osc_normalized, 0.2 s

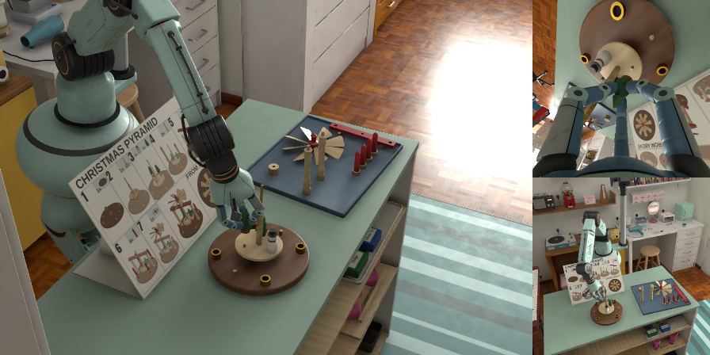R 515 -177 136, 12 28 -95, -99 -5 -14, 17, tips 0 -15 146, 15 8 146, -15 8 146. Base. Camera 1080 -1228 1114, -36 73 -59, 90 44 0

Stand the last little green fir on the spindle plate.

[-0.006, 0.002, -0.082, 0.004, 0.009, -0.005, 0.97, 0.000, 0.000, 0.000, 0.000, 0.000, 0.000, 0.000, 0.000, 0.000, 0.000, 0.000, 0.000]
